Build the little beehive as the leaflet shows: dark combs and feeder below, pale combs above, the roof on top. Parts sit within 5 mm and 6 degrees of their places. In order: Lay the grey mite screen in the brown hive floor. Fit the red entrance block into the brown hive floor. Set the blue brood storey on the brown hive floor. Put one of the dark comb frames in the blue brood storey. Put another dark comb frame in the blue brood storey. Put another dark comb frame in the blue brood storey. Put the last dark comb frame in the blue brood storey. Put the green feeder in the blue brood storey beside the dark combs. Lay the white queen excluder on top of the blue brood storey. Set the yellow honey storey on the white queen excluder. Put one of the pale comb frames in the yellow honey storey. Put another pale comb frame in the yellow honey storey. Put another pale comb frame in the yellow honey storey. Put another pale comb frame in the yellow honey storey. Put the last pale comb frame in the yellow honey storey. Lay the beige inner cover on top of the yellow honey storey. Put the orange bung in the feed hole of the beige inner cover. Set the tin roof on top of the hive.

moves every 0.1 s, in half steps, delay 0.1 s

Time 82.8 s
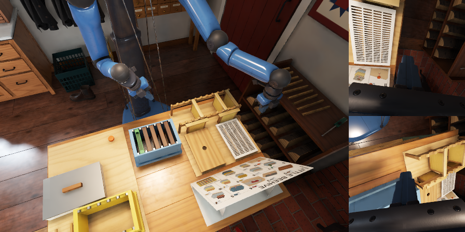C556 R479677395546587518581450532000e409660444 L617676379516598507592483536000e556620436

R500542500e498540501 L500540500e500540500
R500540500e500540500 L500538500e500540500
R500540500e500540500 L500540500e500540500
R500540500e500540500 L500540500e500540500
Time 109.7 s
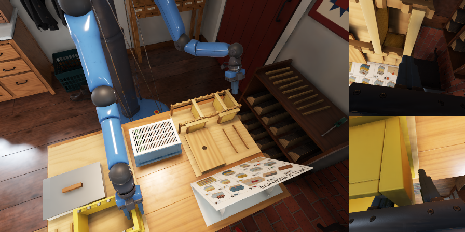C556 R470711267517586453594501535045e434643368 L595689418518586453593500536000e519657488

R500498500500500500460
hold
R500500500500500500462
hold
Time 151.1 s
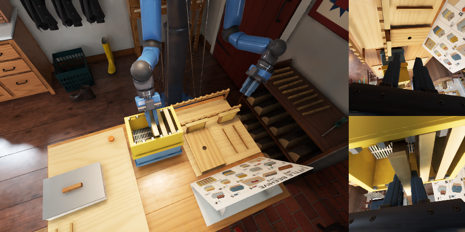C556 R486664348517585451594500533019e478640451 L593660392457578454534466412027e587640489

R500516500
R499506503
R499502504
R499504504502500499500
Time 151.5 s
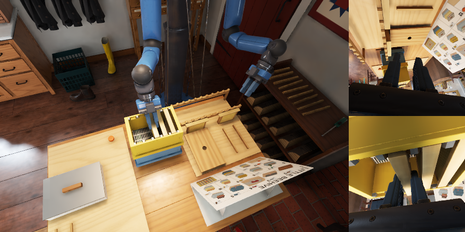C556 R486668348517585450594500533019e479641453 L593660392457578454534466412027e587640489

R499506503503500501500
R500508500503500501500
R502508499504500501500
hold
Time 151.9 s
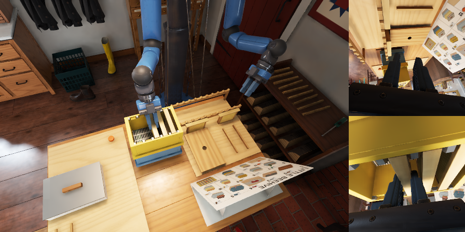C556 R486669348517586452594500533019e479641453 L593660392457578454534466412027e587640489

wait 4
R498502501
hold
hold
hold
R500502500500500500510
R500502500500500500508
hold
hold
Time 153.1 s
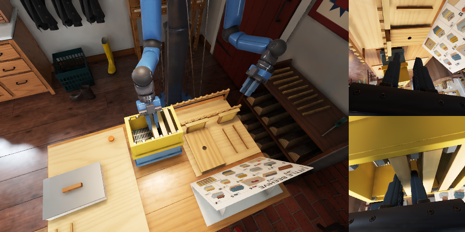C556 R486670348517586453594500533019e479641453 L593660392457578454534466412027e587640489

hold
R500498500
R500486500 L493498498502500499473
R501464502 L481494494504500501500
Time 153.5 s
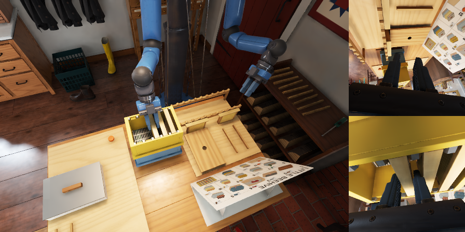C556 R486670348517586453594500533027e478641453 L593660392457578454534466412027e587640489

R502438499500502500500 L462504488509500501500
R503418497502502499500 L439526483513500502500
R514424491508508499500 L424544478516500503500
R527448482514516497500 L421554475518500504500
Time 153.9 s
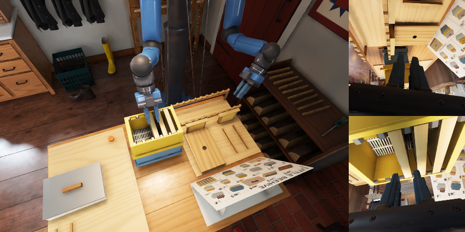C556 R486655348516587453595499531027e478640448 L582663389457581460534474410007e586639486

R537476474518522496500 L421558475518500504500
R547502471520526495500 L421558475518500504500
R553516469521528495500 L422558477518500502500
R551522471521528495500 L424558478518498502500
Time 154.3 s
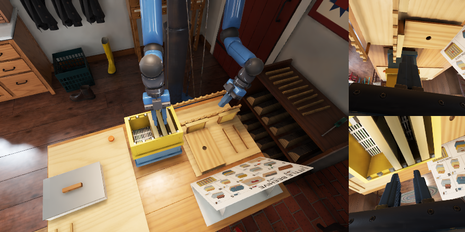C556 R496652342512592463599493513027e481636435 L564676384455585473534488407000e583638480

R551524471521528495500 L432564482516498503500
R551524471521528495500 L448572485511500502500
R551522471521528495500 L469568490507500502500
R553522471521528493500 L488556496
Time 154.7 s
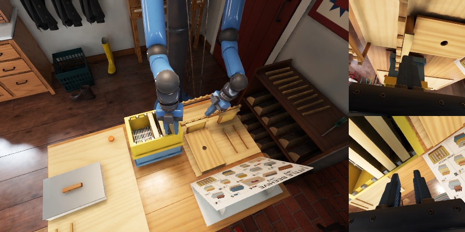C556 R507657335509597477599488490027e487630423 L550692380453587482535499406000e579635471

R552522473521528493500 L498538501
R551522478521528495500 L500516500
R548522485520528495500
R544522497519528493500
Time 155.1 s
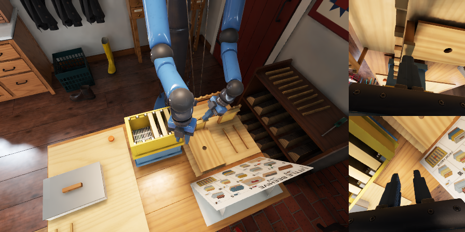C556 R519663329510599492593488466027e493622411 L550698380453587482535500406000e579634469

R538522512521528493500
R537522525521528495500
R533522539521528495500
R529520551521528495500
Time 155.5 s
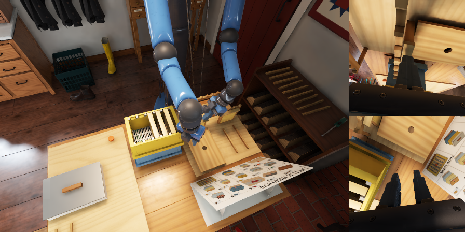C556 R527668333514599505583491445027e496617406 L550698380453587482535500406000e579634469

R525522559521528495500
R524522562521528493500
R525522563521528493500
R525520563523528494500
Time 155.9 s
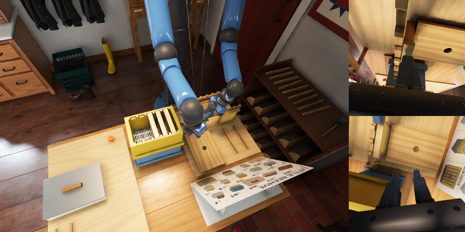C556 R533673345521596517568498427027e497620410 L550698380453587482535500406000e579634469

R525520563523528494500
R524522562521528495500
R524526562521528495500
R525530563523528494500
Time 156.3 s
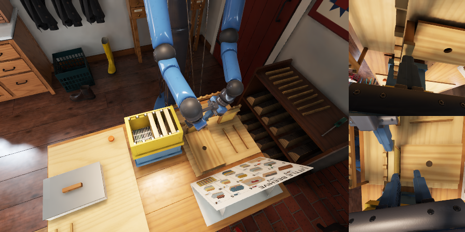C556 R539678359530591528551509414027e495626418 L550698380453587482535500406000e579634469

R525546557521526493500
R520570544515520495500
R511576532511514496500
R505562515
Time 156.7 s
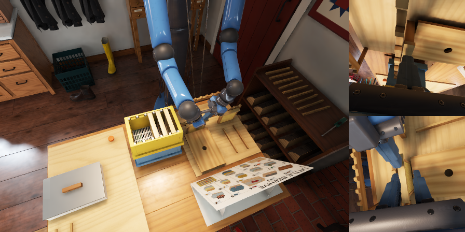C556 R544691371539585534536520409027e494630425 L550698380453587482535500406000e579634469

R501538504500502500500
R500516500
hold
hold
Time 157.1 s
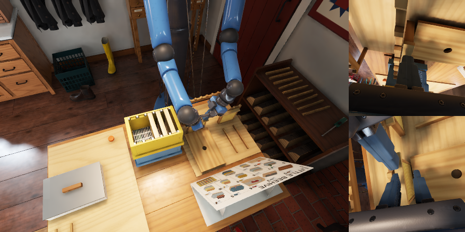C556 R544698372540585535534521408027e494630425 L550698380453587482535500406000e579634469

hold
hold
hold
R499498498 L501500497
hold
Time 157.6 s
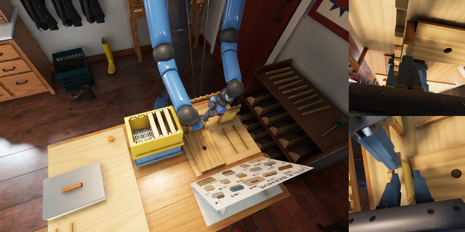C556 R544698372540585534534521408027e494630425 L550698380453587482535500406000e579634469

hold
hold
L499506503
L498514505502500499500
L499516504
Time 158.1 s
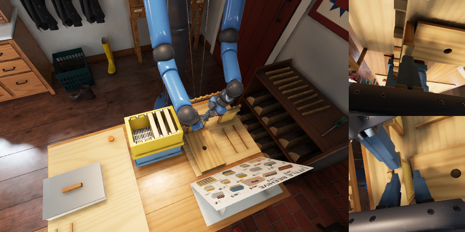C556 R544698372540585534534521408027e494630425 L550700380453587482535500406000e579634469

L500510500
L501506497503500501500
L501504496505500502500
L502504495508500504500
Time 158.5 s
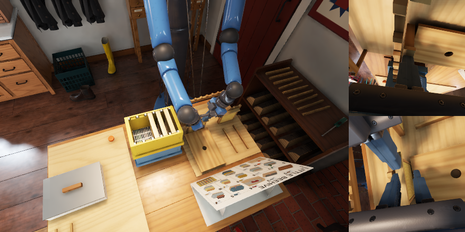C556 R544698372540585534534521408027e494630425 L550701379453587484535502406000e579633467

L502502493510500503500
L502504493510500503500
L502504493508500504500
L502504495507500502500
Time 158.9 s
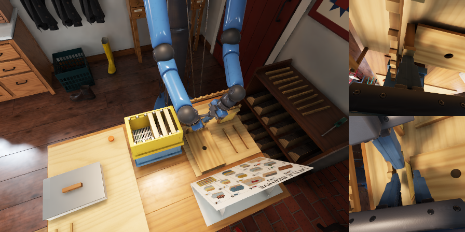C556 R544698372540585534534521408027e494630425 L550701378451586489535508407000e579631462

L502504495509500501500
L502504495510500503500
L502504495508500504500
L502504495508500504500
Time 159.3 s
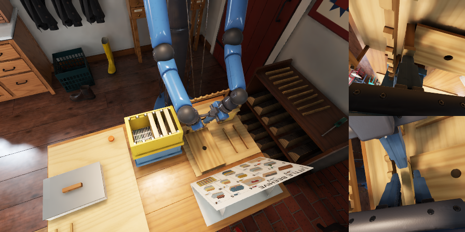C556 R544698372540585534534521408027e494630425 L551701376449586494535515407000e580628457

L502504495510500503500
L502506495509500501500
L501504497507500502500
L500504500
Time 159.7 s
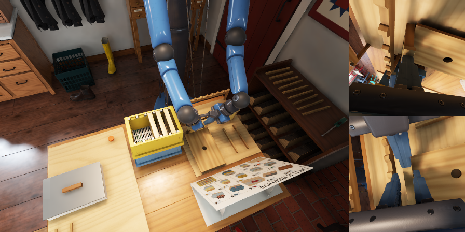C556 R544698372540585534534521408027e494630425 L552701375447585499534521408000e581623450

hold
hold
hold
R501504497504500501500
R502510495507500502500
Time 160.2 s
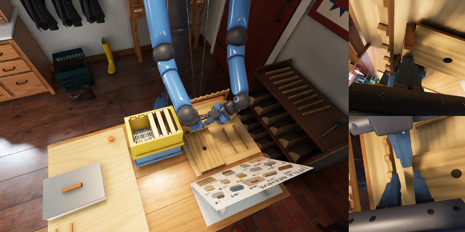C556 R544698372540585534534521408027e494630425 L552701374447585500534522409000e581622449

R500522500
R498532505
R496534508
R496528508
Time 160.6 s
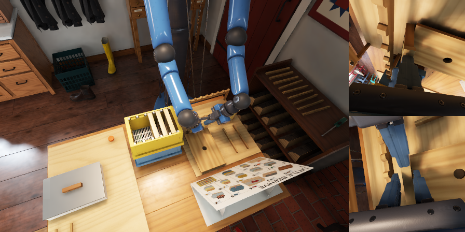C556 R544702372540584537534524409027e495628422 L552701374447585500534522409000e581622449

R498516505500500500500
hold
hold
R500502500500500500473
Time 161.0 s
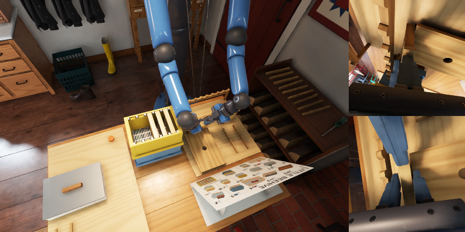C556 R544706373540584537534524409027e495628421 L552701375447585500534522409000e581622449

hold
hold
hold
hold
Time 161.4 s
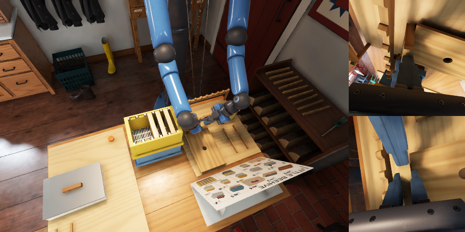C556 R544706373540584537534524409020e495628421 L552701375447585500534522409000e581622449

hold
L501500502
L511484500
L522464501
L523452500
L524454507
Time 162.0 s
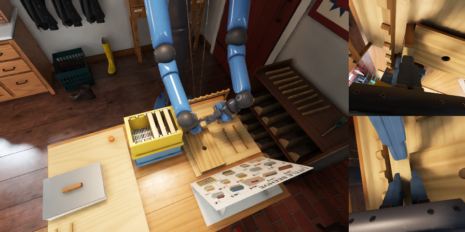C556 R544706373540584537534524409019e495628421 L554697375447585500534522409000e582624451

L541468515
R499496498 L561486527500500500526
R502476493 L578500536
R505454490 L589510541
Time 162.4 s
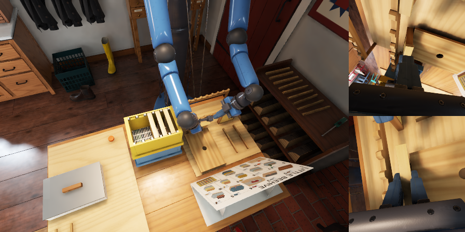C556 R544706373540584537534524409019e495628421 L562690377447585500535521409000e585627457

R513442495496504495500 L591516542
R522436501492510490500 L587522541500498500500
R525424500488514485500 L565528532
R522410496485518482500 L537528521499500498500
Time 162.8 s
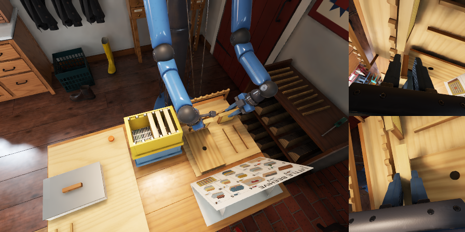C556 R546694371544584533531520407019e493631426 L583694387447584499535521409026e592630463

R510402486483522483500 L515516507
R498400475485524488500 L503506501
R484402466488524491500
R475404460490524495500
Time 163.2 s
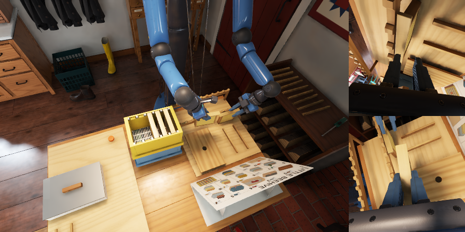C556 R549674368556581514517505402019e490635435 L589698389447585499535521409026e594630464

R466408457491528499500
R456414454492532501500
R447424453492534503500
R440432456495534504500
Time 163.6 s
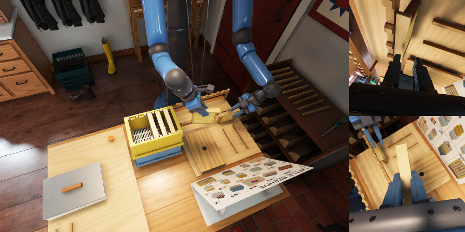C556 R541653359559581496496498400019e487635434 L589698389447585499535521409026e594630464

R437442461497534503500
R436452463497536503500 L500500500
R435460466499536503500
R434468470499536503500
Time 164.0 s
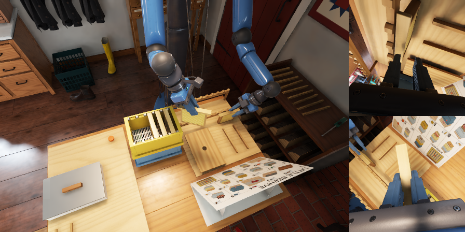C556 R527640350553582478469494405019e485634430 L589698389447585499535521409026e594630464

R432476475501536504500
R431484480503536503500
R432490482503536501500
R431496486503536501500
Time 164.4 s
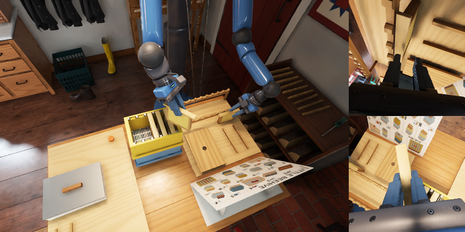C556 R513635345545583466447494415019e482633429 L589698389447585499535521409026e594630464

R431502491503536501500
R432508494504536501500
R432512501504536499500
R433518503504536499500
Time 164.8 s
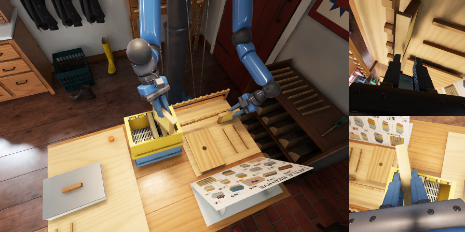C556 R496635342532584457423497436019e478634431 L589698389447585499535521409026e594630464

R433526509506536500500
R436528512506534500500
R451524511504526499500
R467518508502518499500
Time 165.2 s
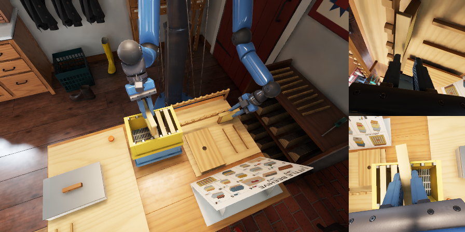C556 R481640344521586453409500459019e476636436 L589698389447585499535521409026e594630464

R482510504503510501500
R494502502
hold
hold
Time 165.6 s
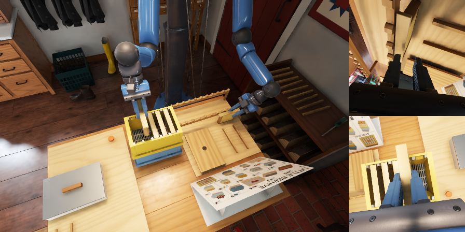C556 R477643345517586453406500467019e475637438 L589698389447585499535521409026e594630464

R500510500
R499526498499500503500
R499546498
R500562500498500501500
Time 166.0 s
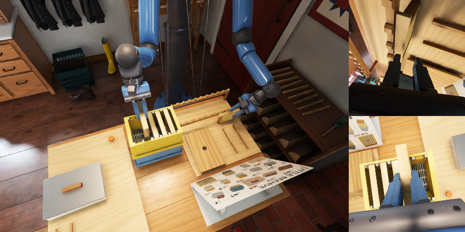C556 R477646344516587453406500467019e476637439 L589698389447585499535521409026e594630464

R500572500496500499500
R500572500
R500558500497500499500
R500540500497500499500
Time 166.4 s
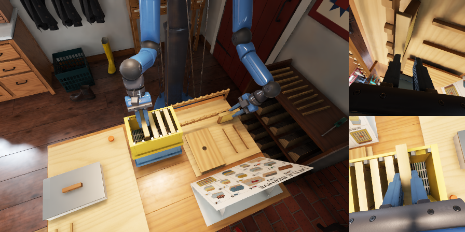C556 R477661344516586451406499467019e477639447 L589698389447585499535521409026e594630464

R501524502
R499512503
R499504503
R499502504
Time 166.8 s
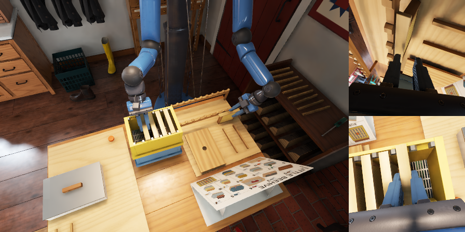C556 R477667344516585450406499467019e477640450 L589698389447585499535521409026e594630464

R499504504503500501500
R499506503
R500508500503500501500
R501508497503500501500
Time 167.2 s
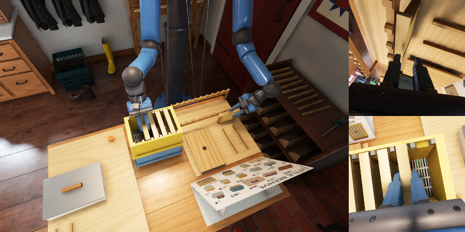C556 R476668345516586451406499467019e477640450 L589698389447585499535521409026e594630464

hold
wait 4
R501498502
hold
hold
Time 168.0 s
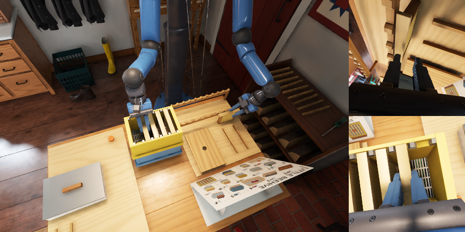C556 R476670344515586452406499467019e477640449 L589698389447585499535521409026e594630464

R501500502502500499510
R501500502502500499508
hold
hold
hold
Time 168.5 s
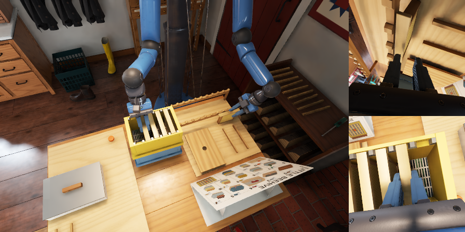C556 R476670345516587453406499467023e477640449 L589698389447585499535521409026e594630464

hold
R500494500
R500474500
R500450500 L502500499
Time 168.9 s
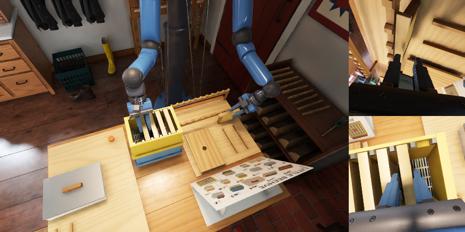C556 R477668345516587453406499467027e477640449 L589698389447585499535521409026e594630464

R503426501498498501500
R505412502499494503500
R513428506499484504500
R520452510498474507473
